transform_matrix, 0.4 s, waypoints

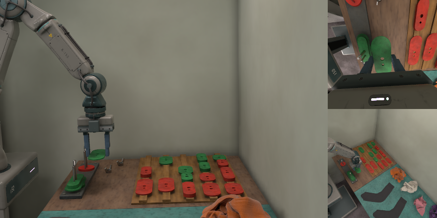R 424 28 125, 0 0 -100, 100 0 0, 51. Base. Camera 655 -1321 478, -1 99 -16, 100 0 -3
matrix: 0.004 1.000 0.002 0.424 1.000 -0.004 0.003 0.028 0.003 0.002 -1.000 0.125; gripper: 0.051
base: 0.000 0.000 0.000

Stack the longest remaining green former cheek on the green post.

matrix: 0.011 1.000 -0.007 0.351 1.000 -0.011 -0.001 0.026 -0.001 -0.007 -1.000 0.119; gripper: 0.042
